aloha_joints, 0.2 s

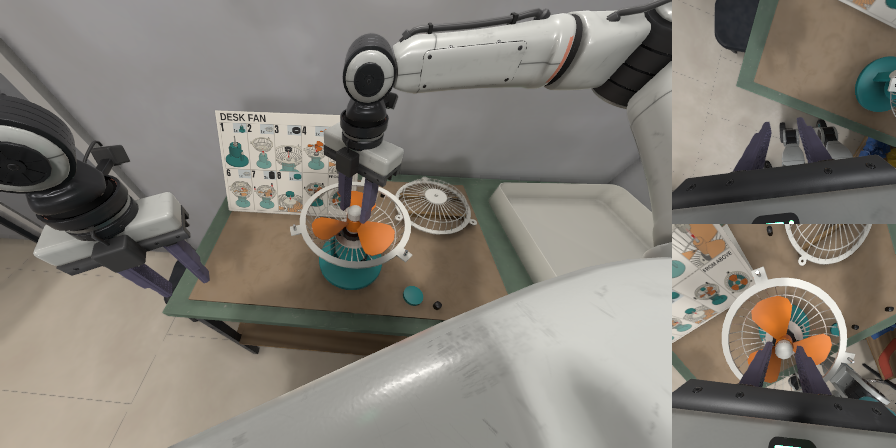R joints 108 43 -105 110 101 -84 127, 428 -182 225, 1 0 -100, -89 -45 0, 43. L joints 111 42 -107 118 102 -81 -103, 387 156 221, 0 0 -100, 7 -100 0, 49. Torso joints 378. Base. Head -21 51. Camera 141 -27 581, 58 -22 -78, -36 -93 0
[1.931, 0.730, -1.860, 2.057, 1.786, -1.410, -1.800, 0.38, 1.891, 0.759, -1.830, 1.914, 1.770, -1.463, 2.222, 0.34, 0.378, 0.000, 0.000, 0.000, -0.367, 0.895]

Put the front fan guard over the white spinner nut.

[1.931, 0.731, -1.860, 2.057, 1.786, -1.410, -1.800, 0.38, 1.892, 0.759, -1.830, 1.915, 1.770, -1.462, 2.234, 0.34, 0.378, 0.000, 0.000, 0.000, -0.367, 0.895]
